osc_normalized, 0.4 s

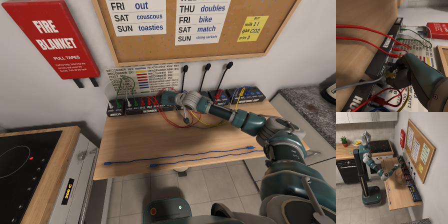R 646 -76 990, 77 -8 -63, 10 99 1, 9, tips 15 29 125, 16 62 124, 6 44 74, -10 41 64, -22 39 59. Base. Head -7 52. Camera 129 -14 1528, 62 -7 -79, -12 -99 0

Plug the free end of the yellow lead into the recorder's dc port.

[0.000, 0.000, 0.012, -0.069, 0.010, -0.001, 0.76, 0.000, 0.000, 0.000, 0.000, 0.007, 0.003, 0.000, 0.000, 0.000, 0.000, -0.006, 0.006, 0.000, 0.000, 0.000, 0.000, 0.000, 0.000, 0.000, 0.000]
